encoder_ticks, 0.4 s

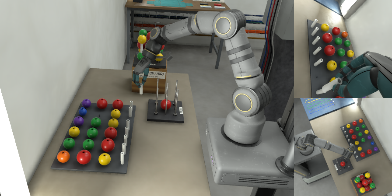R joints 46 25 7 93 35 60 -100, 456 -205 185, -2 -6 -100, 74 67 -6, 3, tips 12 30 104, 18 50 105, 4 41 104. Torso joints 572. Base. Camera 396 811 747, 3 -85 -53, -100 -6 4
2568,2334,2133,3110,2449,2730,914,3,12,30,104,18,50,105,4,41,104,572,0,0,2048

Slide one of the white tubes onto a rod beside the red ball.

2704,2333,2087,3013,2447,2952,807,0,14,35,102,18,45,104,4,40,104,572,0,0,2048
